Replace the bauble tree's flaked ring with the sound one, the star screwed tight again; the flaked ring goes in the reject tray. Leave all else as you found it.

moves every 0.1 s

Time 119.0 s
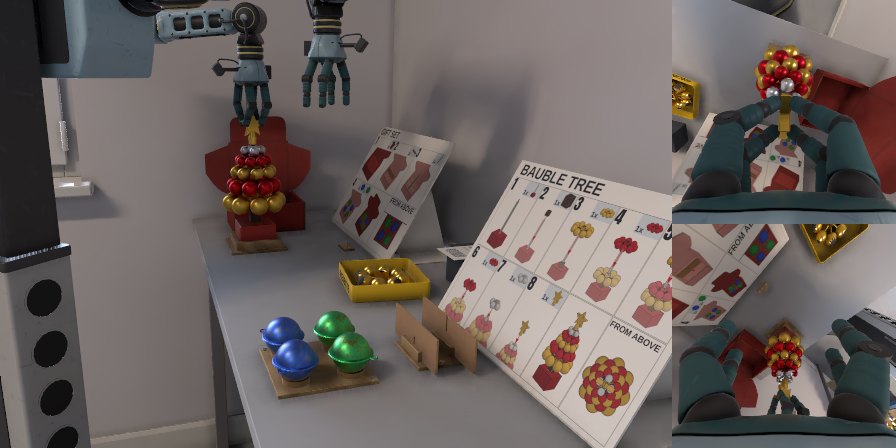C515 R497515572500600500457500410100t519442631i519558631m481558631r481442631e509460497 L453528593500600500446500584005t519512630i519491630m481489630r481510630e376476597

hold
hold
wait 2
L498500499500514500500
L498500499500529500500
L498500499500548500500
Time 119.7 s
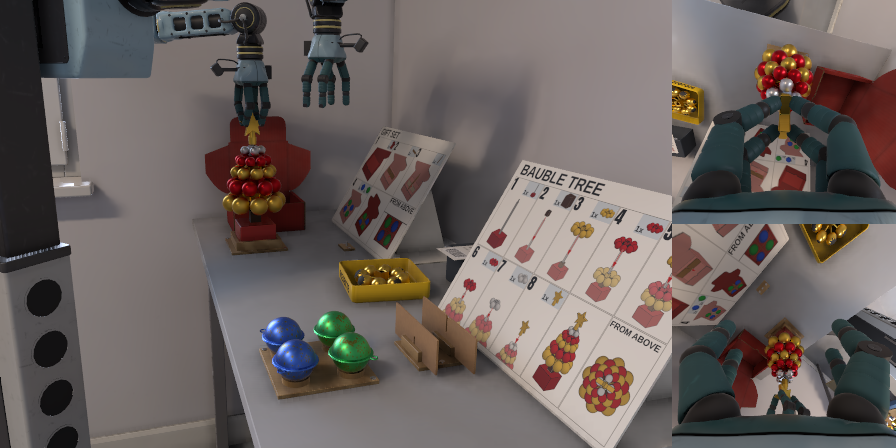C515 R497515572500600500457500410100t519442631i519558631m481558631r481442631e509460497 L453528593500600500457500590005t519512630i519491630m481489630r481510630e376476597

L498500499500560500500
L498500499500567500500
L498500499500569500500
L498500499500570500500
L498500499500570500500
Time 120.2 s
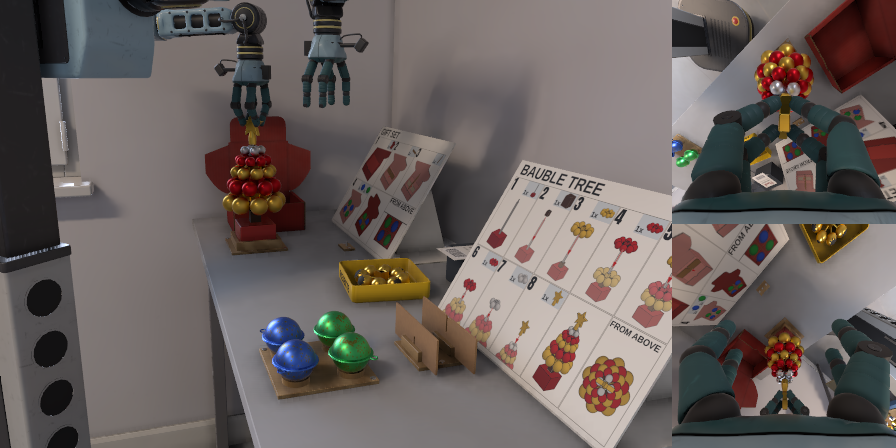C515 R497515572500600500457500410100t519442631i519558631m481558631r481442631e509460497 L453528593500600500547500589005t519512630i519491630m481489630r481510630e376474598

L498500499500570500500
L498500500500570500500
L498500500500570499500
L498500500500570499500
L498500500500570500500
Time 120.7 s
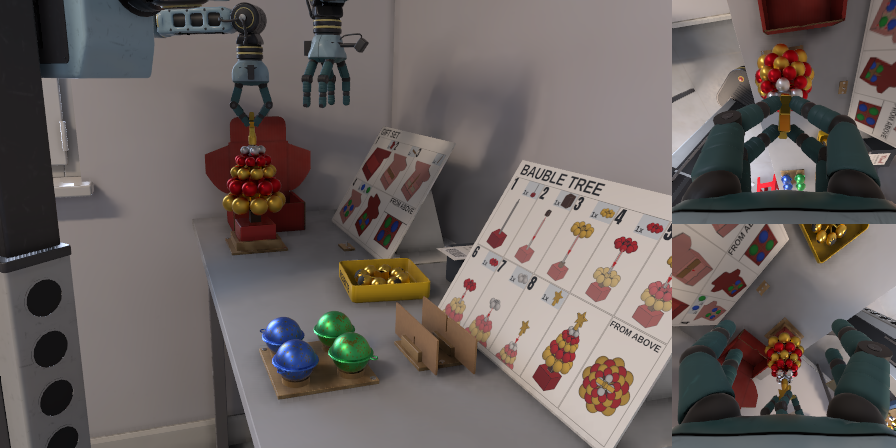C515 R497515572500600500457500410100t519442631i519558631m481558631r481442631e509460497 L453528593500600500600500507005t519512630i519491630m481489630r481510630e376472598

L498500500500570500500
L498500500500570500500
L498500500500571500500
L498500500500571500500
L498500500500570500500
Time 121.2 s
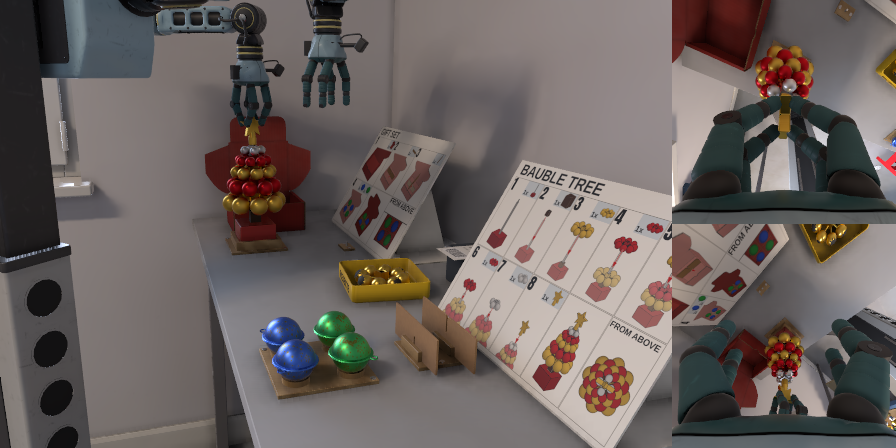C515 R497515572500600500457500410100t519442631i519558631m481558631r481442631e509460497 L453528593500600500558501418005t519512630i519491630m481489630r481510630e376471598

L499500500500570500500
L499500500499569500500t500482492i500530480m500533478r500468478
L499500500499562500500t500494498i500511495m500512495r500488495
L499500500500551499500t500501500i500499500m500499500r500501500
L499498500500533499500t500503500i500497500m500497500r500503500
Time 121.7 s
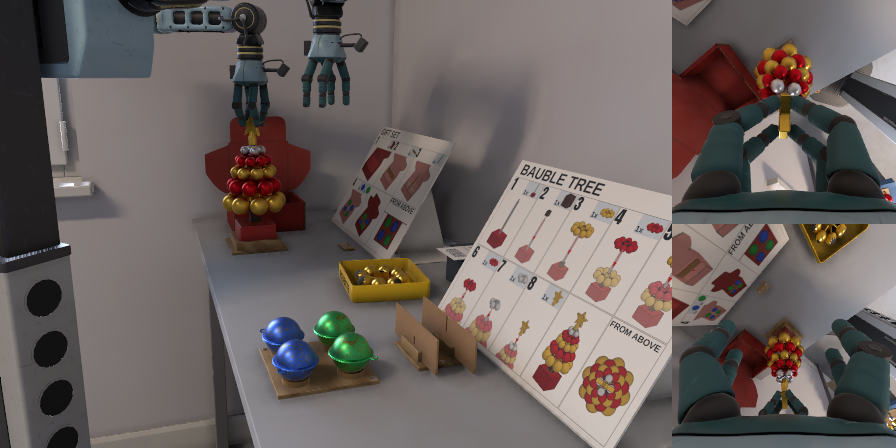C515 R497515572500600500457500410100t519442631i519558631m481558631r481442631e509460497 L453528594500600500468500405008t519513630i519489631m481488631r481511631e376470598

L499494500500515500500t500504500i500496500m500496500r500504500
L498490500500496500500
L498486499500480500500t500501500
L498488498500460500500i500498500m500498500r500502500
L498491499500442500500t500501500i500496500m500498500r500503500
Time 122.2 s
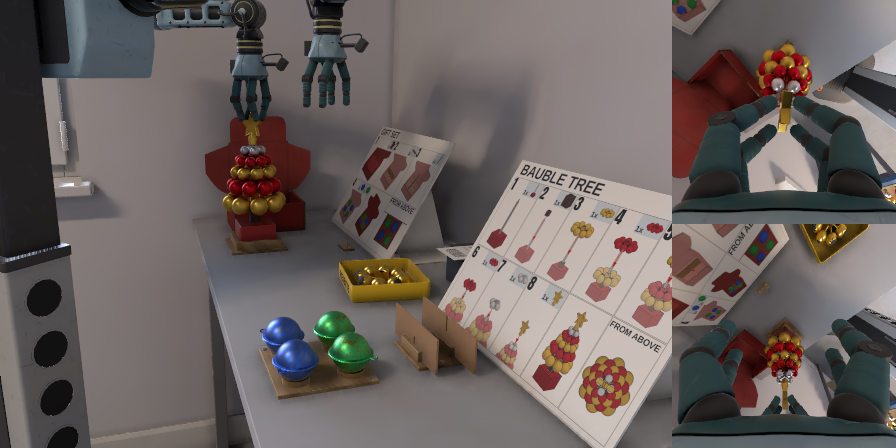C515 R497515572500600500457500410100t519442631i519558631m481558631r481442631e509460497 L453524594500600500474500403015t519517630i519485631m481484631r481515631e376468599

L498495499500431500500m500498500r500503500
L499498500500426500500t500502500
L499499499500425500500i500498500m500499500e503507498
L499499499500425500500t500501500r500501500
L498499499500425500500t500501500
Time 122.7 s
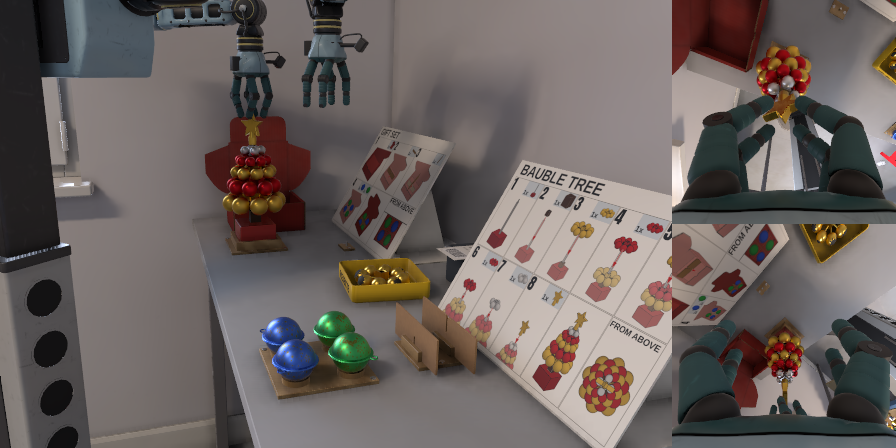C515 R497515572500600500457500410100t519442631i519558631m481558631r481442631e509460497 L453523593500600500570500429021t519519630i519481631m481482631r481518631e376470598

L498499499500425500500t500500501
L498500500500425500500t500500501
L498499500500425500500
L498499500500425501500
L498500499500426501500
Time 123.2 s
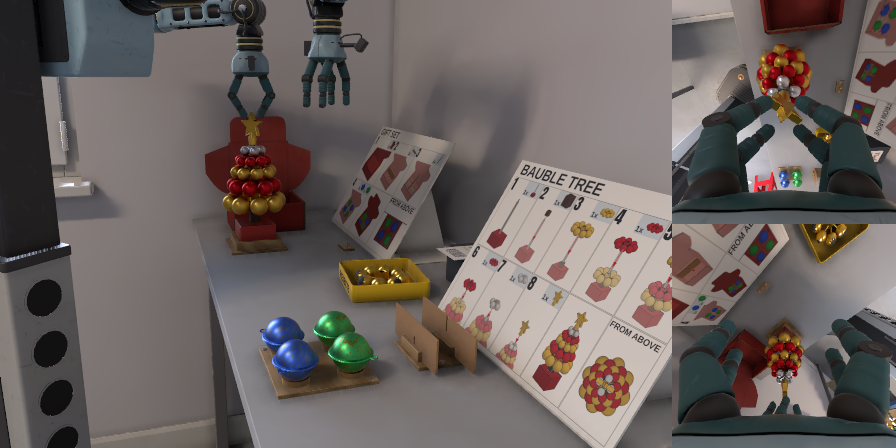C515 R497515572500600500457500410100t519442631i519558631m481558631r481442631e509460497 L453523594500600500595500530022t519519631i519481631m481481631r481519631e376471598

L498504499500432500500
L498508499500441500500t500494500i500504500m500504500r500495500
L498512500500459500500
L499512500t500494499m500504500r500495500
L499509499500505500500t500495499i500504500m500504500r500495500
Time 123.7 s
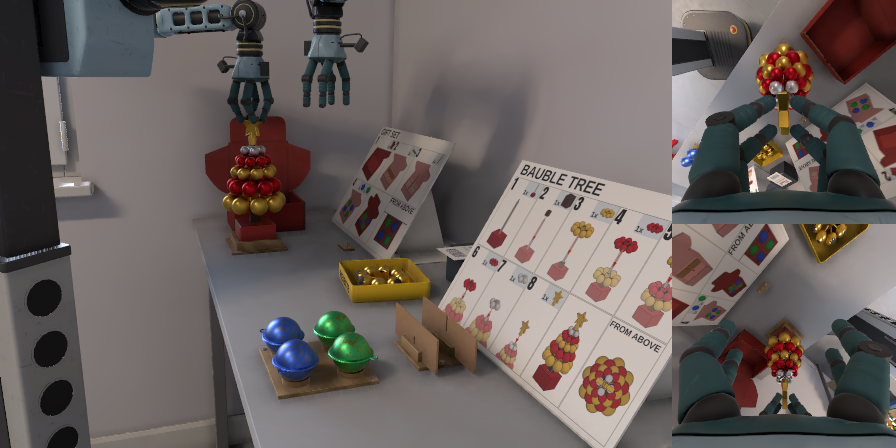C515 R497515572500600500457500410100t519442631i519558631m481558631r481442631e509460497 L453526594500600500548500588013t519513631i519484631m481485631r481515631e376473598

L499504499500528500500t500497500i500504500m500504500r500495500
L498501499500549500500t500500501i500499500m500502500r500499500
L498500499500563500500t500492497i500513495m500512495r500486494
L498500499500571499500t500484491i500525487m500524487r500474486
L498500499500574499500t500482490i500528485m500526485r500471483
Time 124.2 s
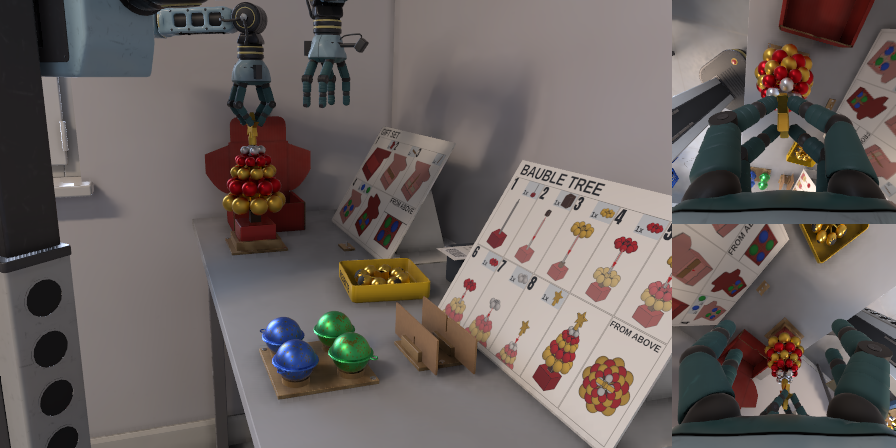C515 R497515572500600500457500410100t519442631i519558631m481558631r481442631e509460497 L453527593499600500592501540006t519510630i519487630m481489630r481512631e376473598

L498500500500574499500t500485492i500524487m500523487r500475486
L498499500500574499500
L498499500500574500500
L498499500500575499500
L498499500500575499500
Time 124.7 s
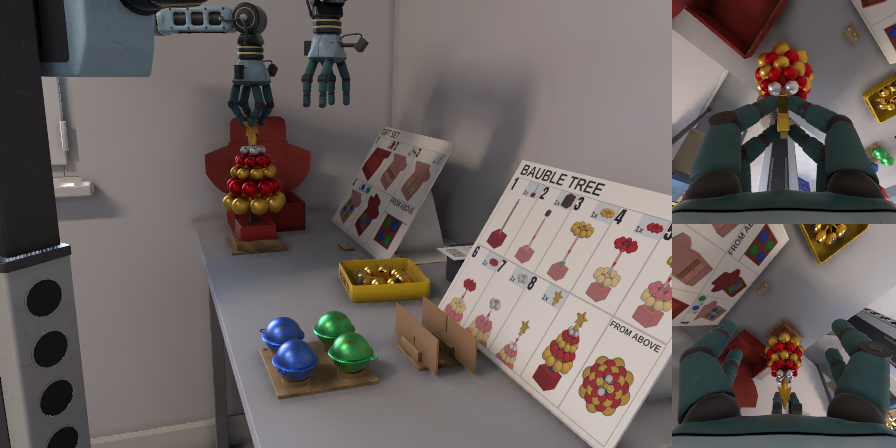C515 R497515572500600500457500410100t519442631i519558631m481558631r481442631e509460497 L453528593499600500578500438006t519509630i519487630m481489630r481511631e376471598

L498499500500575499500
L498499500500574500500
L498499500500573500500t500489494i500519491m500518491r500481490
L499499500500565499500t500496498i500507497m500506497r500493497
L499499500500555499500t500501500i500499500m500499500r500501500
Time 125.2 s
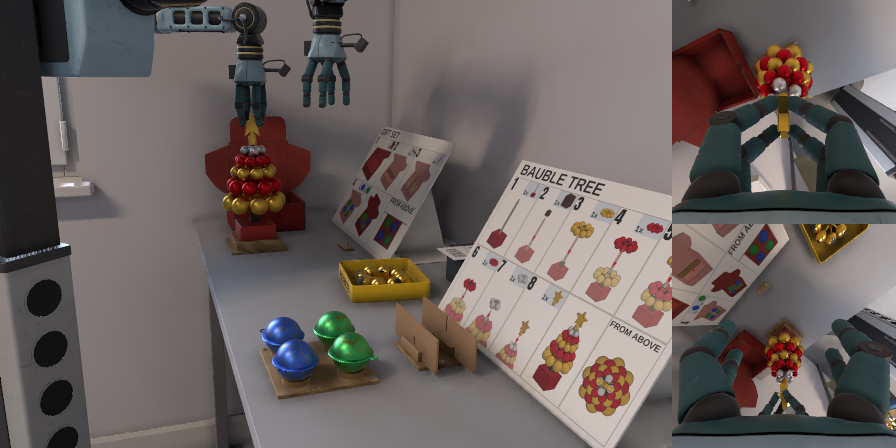C515 R497515572500600500457500410100t519442631i519558631m481558631r481442631e509460497 L453528593499600500484500401007t519510630i519487630m481489630r481512631e376470598

L499499500500535499500t500503500i500497500m500497500r500503500
L498500500500518500500t500504500i500495500m500495500r500504500
Lt500507500i500494500m500494500r500505499
Lt500506501m500495501r500505500
Li500499501r500503500
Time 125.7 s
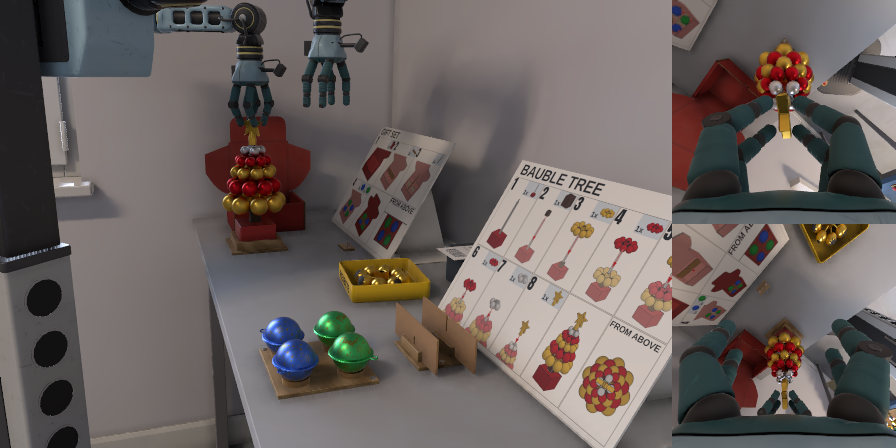C515 R497515572500600500457500410100t519442631i519558631m481558631r481442631e509460497 L453528594500600500454500411021t519518630i519481630m481483630r481518631e376470598

L498499499r500501501
L498497499
L499495499m500499500r500499500
L499491499500495500500
L499487499500486500500
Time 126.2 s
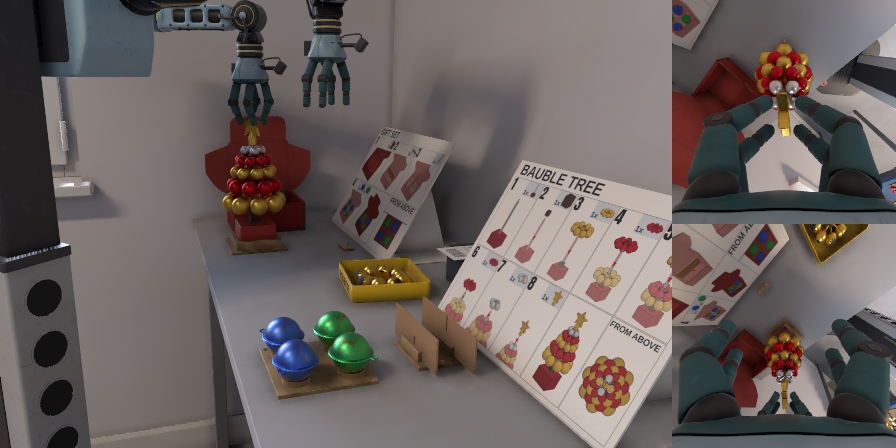C515 R497515572500600500457500410100t519442631i519558631m481558631r481442631e509460497 L453526593500600500457500410021t519519631i519481631m481481631r481519631e376469598

L498487500500469500500
L498490500500450500500
L498494500500435500500
L498497499500428500500
L498499499500426500500
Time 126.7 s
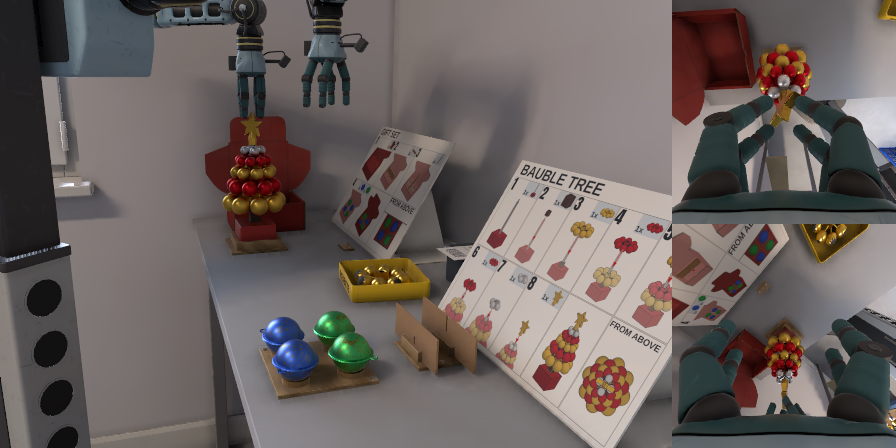C515 R497515572500600500457500410100t519442631i519558631m481558631r481442631e509460497 L453523594500600500534500406021t519519631i519481631m481481631r481519631e376468599

L498500499500425500500
L498500499500425500500
L499499499500425500500
L499499499500425500500
L499499500500425500500
